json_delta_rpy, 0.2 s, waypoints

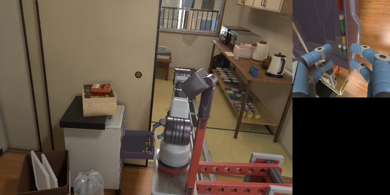R 414 -542 468, 53 24 -81, -84 2 -54, 34, tips 18 -25 146, 18 25 146, -18 25 146, -18 -25 146. Base. Camera 428 1014 1469, 5 -91 -41, -99 -8 7

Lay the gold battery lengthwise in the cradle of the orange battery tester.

{"arm": {"position": {"x": 13.1, "y": 2.7, "z": 4.0}, "rotation": {"roll": 0.1, "pitch": 10.1, "yaw": 1.5}, "thumb": {"thumb_x": 0.0, "thumb_y": 0.0, "thumb_z": 0.1}, "index": {"index_x": 0.0, "index_y": -0.5, "index_z": 0.1}, "middle": {"middle_x": 0.0, "middle_y": 0.1, "middle_z": -0.1}, "ring": {"ring_x": 0.0, "ring_y": -0.2, "ring_z": -0.3}}, "base": {"forward": 0.0, "left": -0.1, "turn_left": 0.0}}
